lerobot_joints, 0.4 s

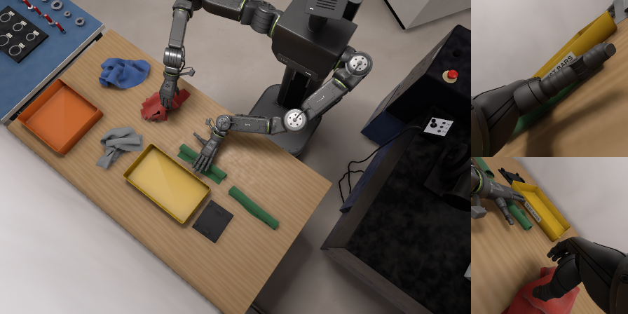R joints 117 80 -120 107 -99 50 -159, 518 -381 933, 0 0 -100, 99 17 0, 59, tips 13 4 104, 18 74 105, 4 75 106, -10 75 102, -23 76 91. L joints 69 -12 -93 53 10 -65 89, 642 -146 816, 40 0 -92, -92 0 -40, 81, tips 103 -3 28, 23 -122 80, 4 -129 85, -14 -122 82, -34 -104 70. Torso joints 650. Base. Camera 874 176 2095, -24 -16 -96, -55 84 0
{"right_j1.pos": 117.4, "right_j2.pos": 79.7, "right_j3.pos": -120.3, "right_j4.pos": 107.0, "right_j5.pos": -99.2, "right_j6.pos": 50.2, "right_j7.pos": -159.0, "right_grip.pos": 73, "right_thumb_x.pos": 12.6, "right_thumb_y.pos": 3.5, "right_thumb_z.pos": 104.4, "right_index_x.pos": 17.6, "right_index_y.pos": 74.5, "right_index_z.pos": 105.3, "right_middle_x.pos": 3.5, "right_middle_y.pos": 75.2, "right_middle_z.pos": 105.5, "right_ring_x.pos": -10.4, "right_ring_y.pos": 75.2, "right_ring_z.pos": 101.8, "right_little_x.pos": -23.3, "right_little_y.pos": 75.7, "right_little_z.pos": 91.5, "left_j1.pos": 69.3, "left_j2.pos": -11.8, "left_j3.pos": -93.1, "left_j4.pos": 53.2, "left_j5.pos": 10.0, "left_j6.pos": -65.1, "left_j7.pos": 88.9, "left_grip.pos": 100, "left_thumb_x.pos": 103.1, "left_thumb_y.pos": -3.5, "left_thumb_z.pos": 27.9, "left_index_x.pos": 22.9, "left_index_y.pos": -121.7, "left_index_z.pos": 80.3, "left_middle_x.pos": 3.8, "left_middle_y.pos": -129.2, "left_middle_z.pos": 85.3, "left_ring_x.pos": -14.5, "left_ring_y.pos": -122.1, "left_ring_z.pos": 81.8, "left_little_x.pos": -33.7, "left_little_y.pos": -104.3, "left_little_z.pos": 70.4, "t1.pos": 649.6, "forward.pos": 0.0, "left.pos": 0.0, "turn_left.pos": 0.0}

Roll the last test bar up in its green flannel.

{"right_j1.pos": 117.3, "right_j2.pos": 79.7, "right_j3.pos": -120.3, "right_j4.pos": 107.0, "right_j5.pos": -99.2, "right_j6.pos": 50.2, "right_j7.pos": -159.0, "right_grip.pos": 73, "right_thumb_x.pos": 12.1, "right_thumb_y.pos": 3.3, "right_thumb_z.pos": 104.0, "right_index_x.pos": 17.7, "right_index_y.pos": 75.0, "right_index_z.pos": 105.5, "right_middle_x.pos": 3.6, "right_middle_y.pos": 75.1, "right_middle_z.pos": 105.5, "right_ring_x.pos": -9.9, "right_ring_y.pos": 75.3, "right_ring_z.pos": 101.7, "right_little_x.pos": -23.4, "right_little_y.pos": 76.6, "right_little_z.pos": 91.5, "left_j1.pos": 69.7, "left_j2.pos": -11.5, "left_j3.pos": -92.6, "left_j4.pos": 54.1, "left_j5.pos": 10.3, "left_j6.pos": -65.8, "left_j7.pos": 88.4, "left_grip.pos": 100, "left_thumb_x.pos": 103.4, "left_thumb_y.pos": -3.3, "left_thumb_z.pos": 27.9, "left_index_x.pos": 23.0, "left_index_y.pos": -122.3, "left_index_z.pos": 79.1, "left_middle_x.pos": 3.3, "left_middle_y.pos": -128.7, "left_middle_z.pos": 85.9, "left_ring_x.pos": -14.6, "left_ring_y.pos": -122.0, "left_ring_z.pos": 81.9, "left_little_x.pos": -33.8, "left_little_y.pos": -104.4, "left_little_z.pos": 70.6, "t1.pos": 649.6, "forward.pos": 0.1, "left.pos": -0.1, "turn_left.pos": 0.0}
